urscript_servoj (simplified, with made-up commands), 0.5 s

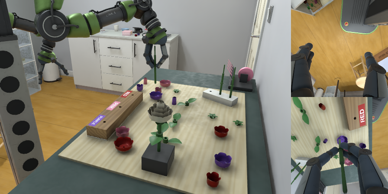R joints 11 -13 117 -34 -83 -122, 393 -341 1024, 1 0 -100, -33 95 0, 4, tips 0 -11 145, 12 10 146, -12 10 146. L joints -1 -39 108 0 -100 1, 141 220 868, 15 0 -99, -99 0 -15, 126, tips 0 75 145, 12 -74 147, -12 -74 147. Torso joints 831. Base. Camera -239 -1040 1308, 58 70 -42, 77 -64 0
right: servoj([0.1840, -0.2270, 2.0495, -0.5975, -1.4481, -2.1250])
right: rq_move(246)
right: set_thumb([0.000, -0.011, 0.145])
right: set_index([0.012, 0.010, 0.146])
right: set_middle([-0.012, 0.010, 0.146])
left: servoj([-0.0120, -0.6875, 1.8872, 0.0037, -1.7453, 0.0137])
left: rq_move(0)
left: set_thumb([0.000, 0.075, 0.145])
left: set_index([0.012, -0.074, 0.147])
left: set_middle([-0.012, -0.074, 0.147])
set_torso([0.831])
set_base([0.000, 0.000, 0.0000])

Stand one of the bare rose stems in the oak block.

right: servoj([0.0419, -0.4456, 2.1509, -0.6739, -1.5346, -1.8253])
right: rq_move(255)
right: set_thumb([0.000, -0.005, 0.142])
right: set_index([0.012, 0.006, 0.145])
right: set_middle([-0.012, 0.006, 0.144])
set_base([0.000, 0.000, 0.0003])
